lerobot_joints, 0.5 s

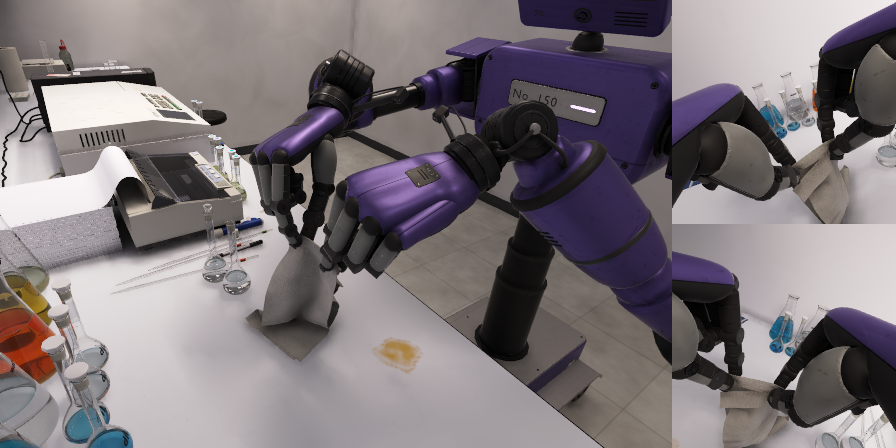R joints 81 16 -58 87 43 -72 60, 947 47 199, 18 37 -91, 97 10 23, 0, tips 28 72 215, 29 97 217, 11 79 110, -18 75 98, -39 73 89. L joints 65 24 -37 102 33 -81 51, 935 141 196, 29 -34 -90, -96 -3 -29, 0, tips 26 -67 218, 29 -92 220, 11 -79 110, -18 -75 98, -39 -74 89. Torso joints 396. Camera 1256 593 583, -50 -71 -50, -83 56 4
{"right_j1.pos": 81.4, "right_j2.pos": 16.0, "right_j3.pos": -58.4, "right_j4.pos": 87.1, "right_j5.pos": 42.7, "right_j6.pos": -71.7, "right_j7.pos": 59.8, "right_grip.pos": 0, "right_thumb_x.pos": 27.5, "right_thumb_y.pos": 71.7, "right_thumb_z.pos": 214.9, "right_index_x.pos": 28.6, "right_index_y.pos": 97.1, "right_index_z.pos": 217.2, "right_middle_x.pos": 11.3, "right_middle_y.pos": 78.6, "right_middle_z.pos": 109.7, "right_ring_x.pos": -17.6, "right_ring_y.pos": 75.4, "right_ring_z.pos": 98.0, "right_little_x.pos": -39.0, "right_little_y.pos": 72.9, "right_little_z.pos": 88.7, "left_j1.pos": 65.1, "left_j2.pos": 24.1, "left_j3.pos": -37.2, "left_j4.pos": 101.9, "left_j5.pos": 32.8, "left_j6.pos": -81.1, "left_j7.pos": 51.5, "left_grip.pos": 0, "left_thumb_x.pos": 26.1, "left_thumb_y.pos": -67.1, "left_thumb_z.pos": 218.2, "left_index_x.pos": 28.7, "left_index_y.pos": -92.0, "left_index_z.pos": 220.4, "left_middle_x.pos": 11.0, "left_middle_y.pos": -78.9, "left_middle_z.pos": 109.9, "left_ring_x.pos": -17.8, "left_ring_y.pos": -74.9, "left_ring_z.pos": 97.9, "left_little_x.pos": -38.7, "left_little_y.pos": -73.6, "left_little_z.pos": 89.3, "t1.pos": 396.3}

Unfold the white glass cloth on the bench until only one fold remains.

{"right_j1.pos": 78.7, "right_j2.pos": 17.6, "right_j3.pos": -59.5, "right_j4.pos": 90.8, "right_j5.pos": 46.2, "right_j6.pos": -75.8, "right_j7.pos": 61.5, "right_grip.pos": 0, "right_thumb_x.pos": 29.9, "right_thumb_y.pos": 95.6, "right_thumb_z.pos": 205.6, "right_index_x.pos": 33.0, "right_index_y.pos": 72.0, "right_index_z.pos": 207.0, "right_middle_x.pos": 11.1, "right_middle_y.pos": 78.9, "right_middle_z.pos": 109.9, "right_ring_x.pos": -17.6, "right_ring_y.pos": 75.2, "right_ring_z.pos": 98.3, "right_little_x.pos": -38.3, "right_little_y.pos": 72.9, "right_little_z.pos": 88.7, "left_j1.pos": 62.1, "left_j2.pos": 25.1, "left_j3.pos": -38.1, "left_j4.pos": 105.0, "left_j5.pos": 36.0, "left_j6.pos": -85.7, "left_j7.pos": 54.2, "left_grip.pos": 0, "left_thumb_x.pos": 30.0, "left_thumb_y.pos": -103.2, "left_thumb_z.pos": 204.2, "left_index_x.pos": 35.6, "left_index_y.pos": -55.7, "left_index_z.pos": 204.5, "left_middle_x.pos": 11.1, "left_middle_y.pos": -78.3, "left_middle_z.pos": 110.1, "left_ring_x.pos": -17.4, "left_ring_y.pos": -75.1, "left_ring_z.pos": 97.6, "left_little_x.pos": -37.8, "left_little_y.pos": -73.6, "left_little_z.pos": 89.4, "t1.pos": 396.3}
